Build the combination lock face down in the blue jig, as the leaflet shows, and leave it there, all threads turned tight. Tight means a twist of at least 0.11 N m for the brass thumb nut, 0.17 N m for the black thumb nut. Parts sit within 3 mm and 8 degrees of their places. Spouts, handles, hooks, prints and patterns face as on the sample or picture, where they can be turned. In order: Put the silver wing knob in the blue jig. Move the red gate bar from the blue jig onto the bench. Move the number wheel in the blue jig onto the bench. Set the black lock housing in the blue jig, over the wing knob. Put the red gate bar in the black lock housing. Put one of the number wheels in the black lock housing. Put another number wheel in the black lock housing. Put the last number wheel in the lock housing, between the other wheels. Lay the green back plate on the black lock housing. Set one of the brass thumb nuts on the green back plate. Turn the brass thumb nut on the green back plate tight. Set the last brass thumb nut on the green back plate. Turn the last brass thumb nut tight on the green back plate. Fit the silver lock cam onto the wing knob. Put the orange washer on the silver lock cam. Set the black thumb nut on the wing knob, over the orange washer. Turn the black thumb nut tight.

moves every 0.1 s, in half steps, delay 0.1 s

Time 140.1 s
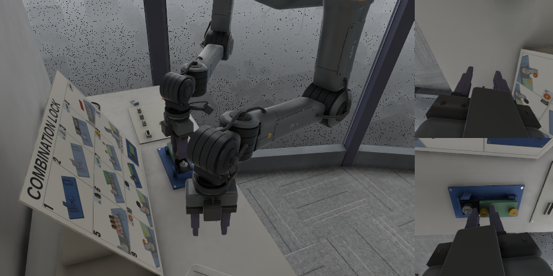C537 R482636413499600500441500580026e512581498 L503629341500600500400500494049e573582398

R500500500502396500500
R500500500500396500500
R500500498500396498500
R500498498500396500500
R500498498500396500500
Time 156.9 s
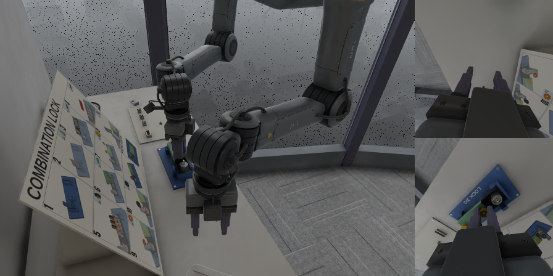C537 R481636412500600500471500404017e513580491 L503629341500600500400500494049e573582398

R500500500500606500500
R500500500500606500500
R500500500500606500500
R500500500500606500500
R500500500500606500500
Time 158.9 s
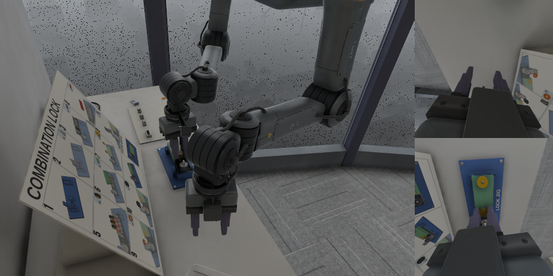C537 R481636412500600500590500543018e509580492 L503629341500600500400500494049e573582398

R502500500500538500500
R502500500500532500500
R500500500500526500500
R500500500500516500500
hold
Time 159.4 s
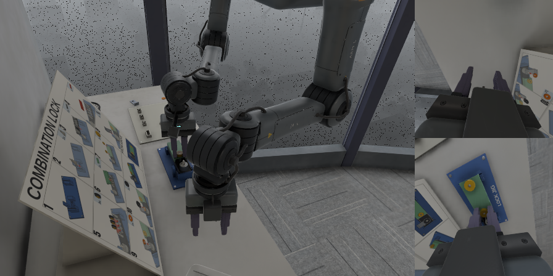C537 R481636412500600500599500514018e508579490 L503629341500600500400500494049e573582398

hold
R500500500500502500510
R500500500500502500508
hold
hold
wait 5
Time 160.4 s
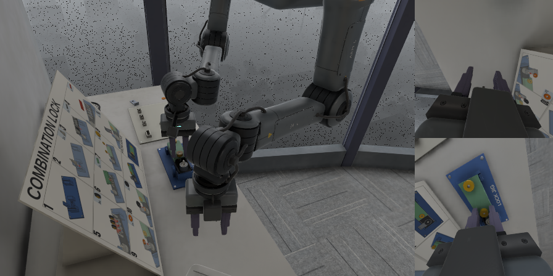C537 R482636412500600500599500512026e508579489 L503629341500600500400500494049e573582398

hold
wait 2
R497480504500496500500
R494462513500486500508
R477468537502460500500
R467482559502436498500
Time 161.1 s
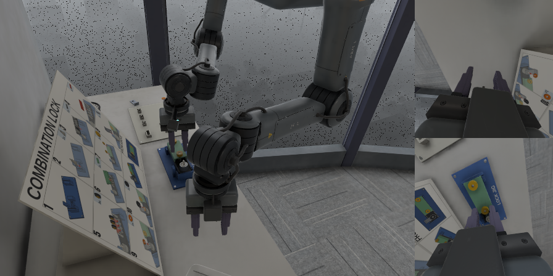C537 R480631414500600499598500520026e503579492 L503629341500600500400500494049e573582398

R461492572500422498500
R458500576500416500500
R456502578500414500500
R456500578500412500500e524506559
R454500577500412500500
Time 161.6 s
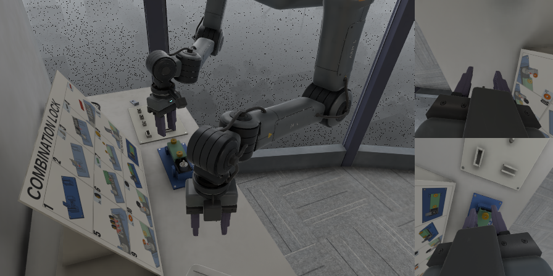C537 R469630435501600500556500583034e503581510 L503629341500600500400500494049e573582398

R454500577500412500500
R456500578500412502500
R456502578500412502500
R456502578502412500500
R454500575502412500500
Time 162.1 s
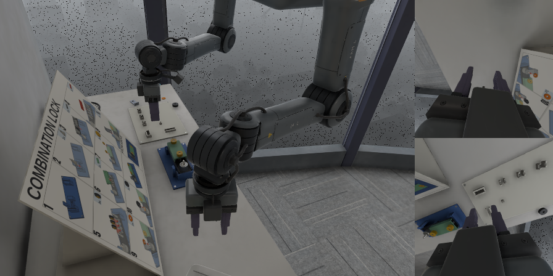C537 R457630456500600500476500597034e515582521 L503629341500600500400500494049e573582398

R454500577500412502500
R456500578500414502500
R456500578502414500500
R454500577502412500500
R454500577502412500500
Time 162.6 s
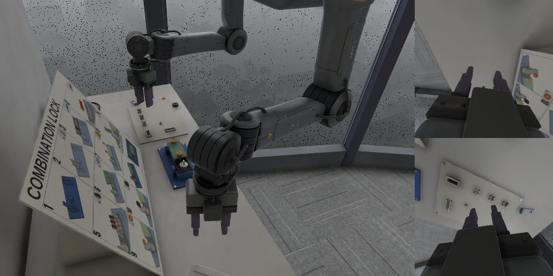C537 R444630478500600500412500548034e524582518 L503629341500600500400500494049e573582398

R456500578500412500500
R456500578500412502500
R454500577502414502500
R456502576502416500500
R460506568502424500500
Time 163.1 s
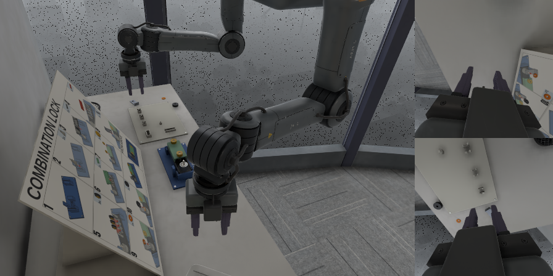C537 R432630499500600500406500467034e522583509 L503629341500600500400500494049e573582398

R474526546500446500500
R486544524500470500500
R494546509
R499536504502498502500
R500522500
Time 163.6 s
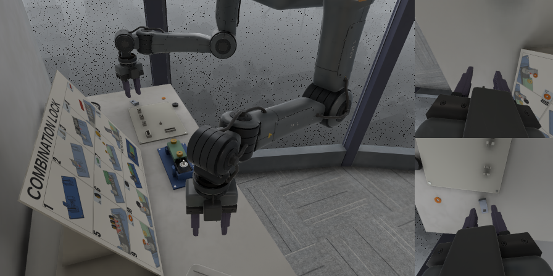C537 R427639508501600500423500436034e516583508 L503629341500600500400500494049e573582398

hold
hold
hold
hold
R499500504 L499500504 B500502500
R496500510 L497500508 B500504500
